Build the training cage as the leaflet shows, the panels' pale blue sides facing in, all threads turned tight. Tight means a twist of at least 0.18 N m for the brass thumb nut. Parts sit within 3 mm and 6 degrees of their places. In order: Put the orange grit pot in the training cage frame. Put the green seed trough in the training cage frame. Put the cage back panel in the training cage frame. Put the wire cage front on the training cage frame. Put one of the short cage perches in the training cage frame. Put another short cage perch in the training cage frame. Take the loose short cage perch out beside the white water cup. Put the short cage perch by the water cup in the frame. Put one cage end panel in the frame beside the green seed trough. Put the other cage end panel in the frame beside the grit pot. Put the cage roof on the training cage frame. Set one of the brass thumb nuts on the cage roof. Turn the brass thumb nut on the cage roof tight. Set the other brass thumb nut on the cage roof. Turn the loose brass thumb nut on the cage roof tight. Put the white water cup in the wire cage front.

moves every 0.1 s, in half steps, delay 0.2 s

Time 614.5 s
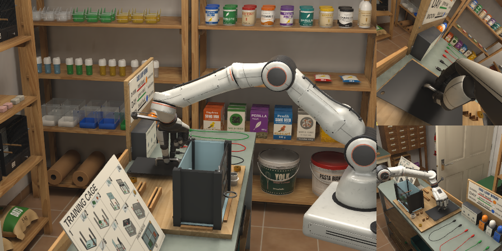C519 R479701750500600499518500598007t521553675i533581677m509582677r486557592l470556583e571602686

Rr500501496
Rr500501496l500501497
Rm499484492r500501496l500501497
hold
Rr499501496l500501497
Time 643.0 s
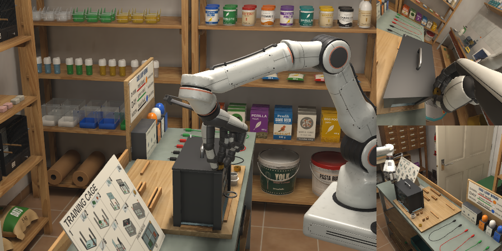C519 R522658637500600500564500577019t521546676i534587678m509587677r485561580l469559572e599579648

R502498501500490500500m500503499
R503496503500454500500
R506492502500418500500t501499500m500501500r501499502l500498505
R507490503500400500500t501499500
R504492501501398503500t500498500i499501500r501497508l500499503
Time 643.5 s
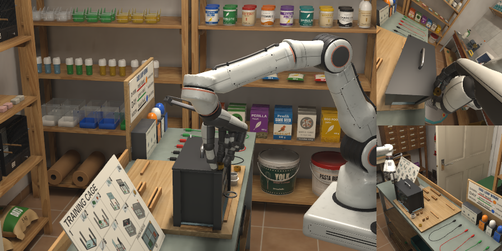C519 R522658637501600499552500586026t521543676i534591678m509591677r485561580l469559572e602578649

R504494500501398503500t500499501r499498506l502497504
R504496500499398502500t500499501m500501501r499499504l502498505
R504496501499400502500r500500503l501498504
R503498503499400504500r500500503l500500503
R504498501499404504500r500500503
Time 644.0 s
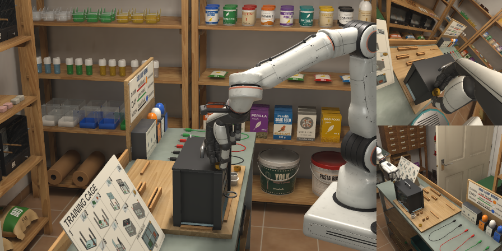C519 R522657637502600500460501592029t521541677i534592678m509592678r486558588l470555580e627570659

R504496501499412504500r500500503l501501502
R503496503499424504500r500500503l501501502
R503496503497434503500
R503496503497446501500r500499501l500500501
R502498505499452502500
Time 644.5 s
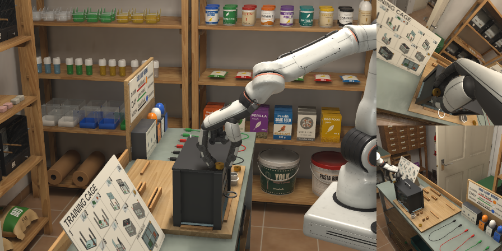C519 R523657637502600501404501529030t521541677i534592678m509592678r486558593l470555584e649570669

R500498504499456504500
R500498504497458501500
R501498503497460501500
R501498503497462501500
R501498503498460499500
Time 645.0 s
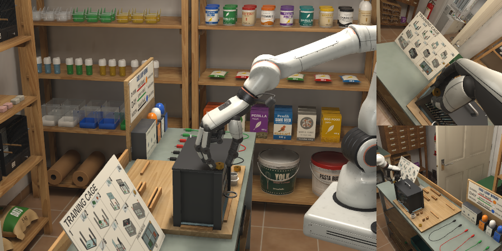C519 R523657637501600501402501482030t521541677i534592678m509592678r486557594l470555585e653570667

R500500504498458499500
R499500504498454499500
R501500503498450499500
R500498500498444499500
R501498503498438499500
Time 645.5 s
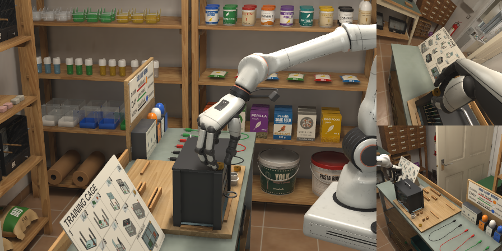C519 R523657638500600501416501445030t521541677i534592678m509592678r486557594l470555585e648570665

R500500504498432499500
R501502503499426497500t500503500i500499501m500497500
R499504502499420497500t500506500i500496501m500494500
R499504504499418497500i500495500
R501502503499446497500t500500499i500493500m500494500
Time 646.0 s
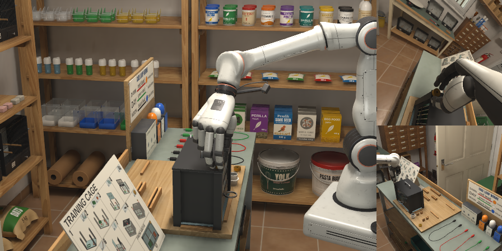C519 R522657638499600501463500407028t521542677i534592678m509592678r486557594l470555585e631569665

R502502501500480496500t500509497i499495498m500497498r500500499l500500499
Rt502522493i498490496m499492496r500501496l501501497
Rt503533488i498486494m499488493r500500496l501501496
Rt505538485i497482493m499485492r500500496l501501496
R503498499498510499500r500500496l501501496
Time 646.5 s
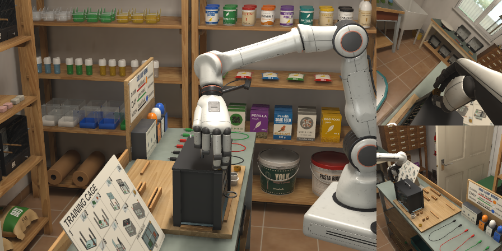C519 R522658638500600500503500400018t521546676i533586678m509585677r486557592l470556583e617571665

R503496499500522500500m500484493r500500496
R504496500500548500500m500485494r500501496l500501497
R505496498499574502500t504535486i497483494r500501496l500500497
R505498498499582502500t503533487i497484494m499486494r499501496l500501497
R505498498499578502500t503531488i497485495m499487494r499501496l500501497
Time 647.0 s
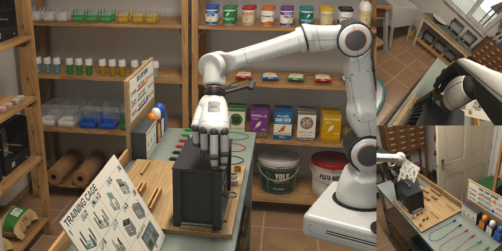C519 R522658638501600500484500401015t522548676i534585677m509584677r486557585l470557577e622570665

R503496499499570502500t503530489i498486495m500488494
R503496499501564503500t503528490m500489495r500502498l500501498
R503498499501558503500i498487495
R503498497501552503500t502527490m500489495r500502499
R503498499501548503500t502526491i497488496r499502499
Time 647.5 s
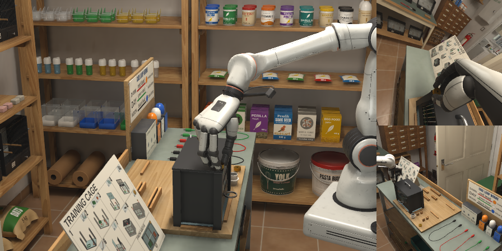C519 R522658638502600500424501435015t522548676i534585677m508584677r486559580l469559573e643569664

R503498499501544503500t502527490i497487496
R503498499501542503500
R503498499501542503500
R503498499502542501500
R501498498500544500500
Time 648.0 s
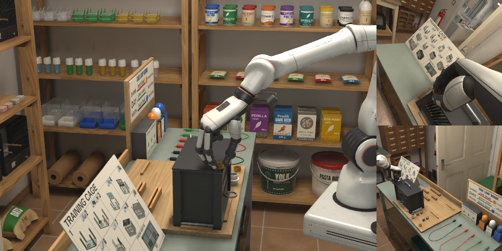C519 R523658638501600499403501475015t521548676i534585677m508585677r485561579l469559572e653570667

R500498500500548500500
R500498500502552501500
R500498500503560499500
R500498500502568501500
R500498500502578501500
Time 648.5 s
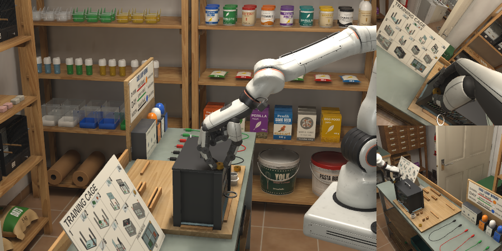C519 R523658638501600499402501519015t521549676i534585678m508585677r485561579l469559572e652570669

R499498502501588498500
R497498501501598498500
R497498501503602499500
R499498502501604496500
R499498502501606496500
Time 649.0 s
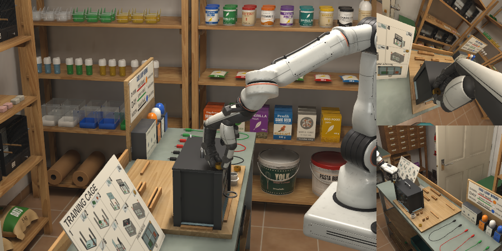C519 R523658637500600499444501583015t521548676i534585678m508585677r485561579l469559572e634569662

R499498504501606498500
R500498504501604498500
R501498503499594497500t502516495i498491497m500493497
R501498503499562497500t500503500i500499500m500499500
R503498503499530497500t500499500i500501500m500501500
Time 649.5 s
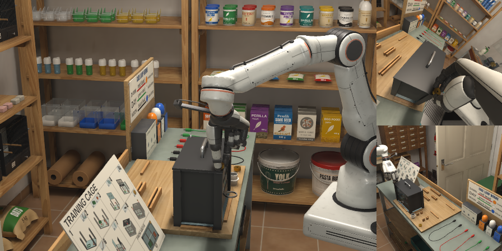C519 R522658637499600500538500593015t521548676i534585678m508585677r485561579l469559572e607576649

R504498501500512500500t500499500i500502500m500501500
Rt500499499i500502500m500502500
R502498501t500499499i500502500m500503500
Rt501498500i500503500m500504500
Rt501498500m500502500
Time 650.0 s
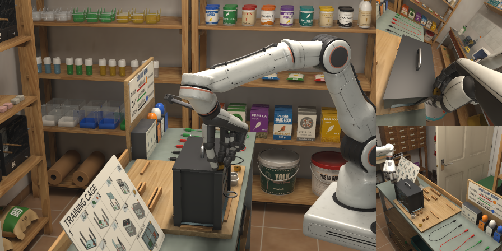C519 R522658637500600500564500577021t521545676i535588678m508587677r485561579l469559572e599579648

R502498501500484500500m500501500r500499502l500499502
R502496501500444500500t500498500i499501500m500501500r501495505l501496504
R504494500500412500500r501499507l500499506
R506494500500400500500t500499501r501499505l500499504
R504494501499398502500t500499501r499502506l500501505
